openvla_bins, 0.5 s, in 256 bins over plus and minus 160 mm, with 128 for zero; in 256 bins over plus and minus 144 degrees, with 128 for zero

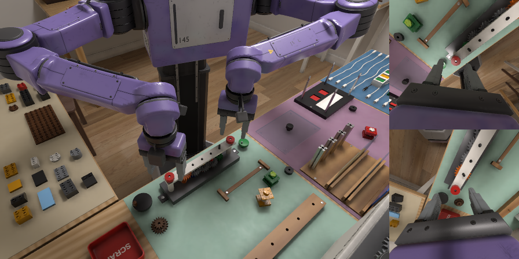R -70 102 591, 0 71 71, 97 18 -18, 67. L 111 4 688, 0 71 71, -97 -17 18, 50. Base. Camera 1404, 0 -71 -71

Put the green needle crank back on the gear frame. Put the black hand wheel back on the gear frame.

105 136 120 128 91 90 103 145 118 137 128 89 89 102 128 128 128
